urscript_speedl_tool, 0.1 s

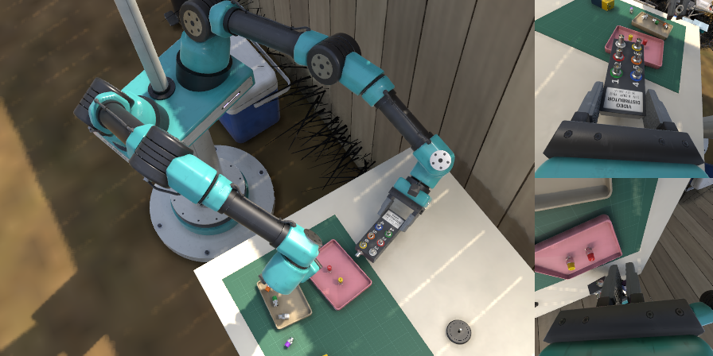R -36 1487 563, 29 79 53, -59 -29 75, 10. L 186 1519 660, -60 42 -67, -74 1 67, 60. Camera 1585, -9 88 46, 100 10 0

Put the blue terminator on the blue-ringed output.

speedl(in_tool([-0.064, 0.024, 0.026, -0.21, -0.65, 1.44]), a=5) # right
rq_move(254) # right
speedl(in_tool([0.000, 0.000, 0.001, 0.00, 0.00, 0.00]), a=5) # left
rq_move(120) # left
